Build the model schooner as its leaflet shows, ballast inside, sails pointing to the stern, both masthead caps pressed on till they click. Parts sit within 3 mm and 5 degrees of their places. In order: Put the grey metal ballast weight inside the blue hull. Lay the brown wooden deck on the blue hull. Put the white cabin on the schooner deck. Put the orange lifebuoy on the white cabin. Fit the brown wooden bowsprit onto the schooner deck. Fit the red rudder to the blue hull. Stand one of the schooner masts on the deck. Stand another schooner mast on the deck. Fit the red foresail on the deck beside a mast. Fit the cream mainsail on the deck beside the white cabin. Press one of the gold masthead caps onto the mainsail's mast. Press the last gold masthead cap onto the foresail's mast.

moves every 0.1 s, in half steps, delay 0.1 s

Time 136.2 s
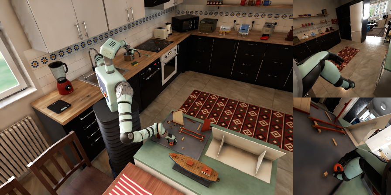C536 R530784480502600500598498482025t514520605i518557606m504558606e453716438 L457685688528582450413500451062t513498605i520423606m505423606e361675674

R523456463500506500500i499502499
R535454446500508500500i499503499m499500498
R543454434500510500500i500500499m500498498
R551454424500512500500i500497499m500496499
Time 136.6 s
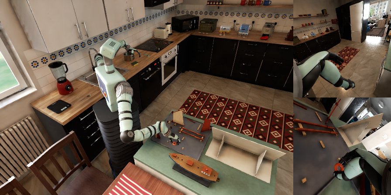C536 R537775469502600500597498477025t514522605i517561605m503559604e456707433 L457685688528582450413500451062t513498605i520423606m505423606e361675674

R555454419500512500500i501495500m501495500e532444479
R555456417498512499500
R555456417498514499500
R555458417500514500500
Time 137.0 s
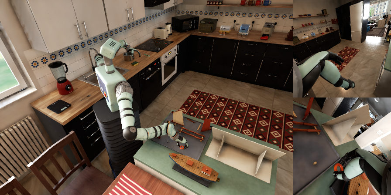C536 R548767453502600500595499469025t514521605i518558605m503558605e462698430 L457685688528582450413500451062t513498605i520423606m505423606e361675674

R556462416500514500500
R556464416498512499500
R556466416498512499500
R554468417498514499500
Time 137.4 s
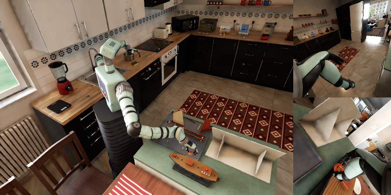C536 R562758432501600500591499459024t514520605i518558605m504558605e471689429 L457685688528582450413500451062t513498605i520423606m505423606e361675674

R554472417498514499500
R552478421498512499500
R548482428498512499500
R543490436498510499500
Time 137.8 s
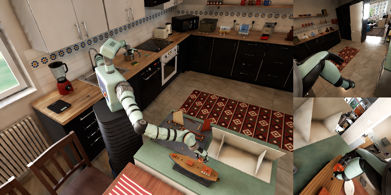C536 R573753415501600500587499450024t514520605i518558605m504557605e482689433 L458685688528582450413500451062t513498605i520423606m505423606e361675674

R535500446498508499500
R520516467498506499500
R509528486
R501524496
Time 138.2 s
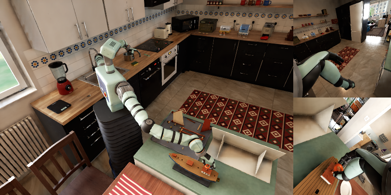C536 R578755407501600500584499446024t514520605i518558605m504557605e489693438 L458685688528582450413500451062t513498605i520423606m505423606e361675674

R498514499
R498506499498500499500
hold
hold
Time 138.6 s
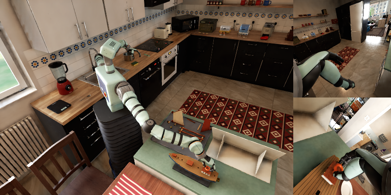C536 R579759406501600499584498446024t514520605i518558605m504557605e491696440 L458685688528582450413500451062t513498605i520423606m505423606e361675674

hold
R497500503
R497502503
R497504501
R497504501
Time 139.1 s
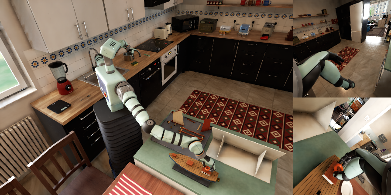C536 R579759406501600499584498446024t514520605i518558605m504557605e490697440 L458685688528582450413500451062t513498605i520423606m505423606e361675674

R497506501
R497508501
R500506500
R500504500
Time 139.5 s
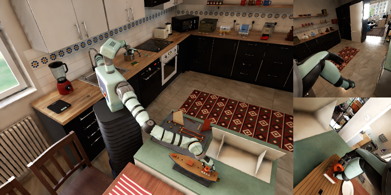C536 R578762407501600499584498446024t514520605i518558605m504557605e491698441 L458685688528582450413500451062t513498605i520423606m505423606e361675674

R498502499
R498500499
hold
hold
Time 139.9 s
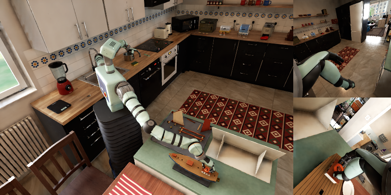C536 R578763407501600499584498446024t514520605i518558605m504557605e491698442 L458685688528582450413500451062t513498605i520423606m505423606e361675674

Rt500504499i499502500m500501500
Rt499496501i500509502m500505501
Rt499484502i501518502m501515502
Rt499476500i502526499m501524501
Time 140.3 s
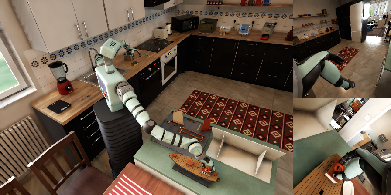C536 R579762407501600499584498446037t514516606i518568607m504564606e491698442 L458685688528582450413500451062t513498605i520423606m505423606e361675674

Rt499475498m502525499
Rt499482497i501512497m501517498
hold
Rt500496499
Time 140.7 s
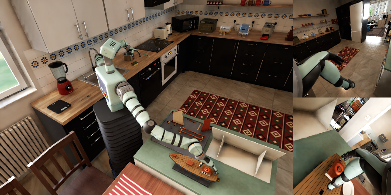C536 R578763406501600499584498446080t512491604i520587605m505589606e491698442 L458685688528582450413500451062t513498605i520423606m505423606e361675674

hold
R497494501t500504501i500495500m500495500
R497490501t500505501i500495500
R498480499t500506501i500497500m500495500
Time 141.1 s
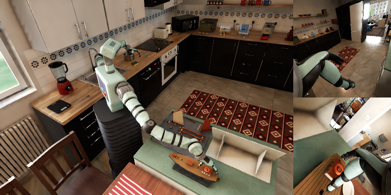C536 R578762407501600499584498446078t512492604i520581607m505585605e491698441 L458685688528582450413500451062t513498605i520423606m505423606e361675674

R498468499i500501499m500496500
R498462512500496500500i501503498
R497466533500490500500t500502500i501505498
R498476554502482501500t500503501i500505499m500497500
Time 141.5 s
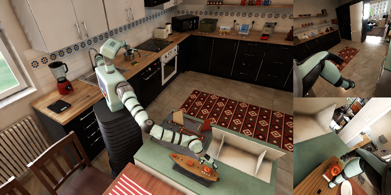C536 R578756410501600499586498449070t513497605i520579607m505582605e488694438 L458685688528582450413500451062t513498605i520423606m505423606e361675674

R498488573502474501500t500498499i500506498m501500500
R498498588500470500500t500499499i500502498m500501500
R499506597500466500500i500501499m500501500
R499510601502464501500i500501499
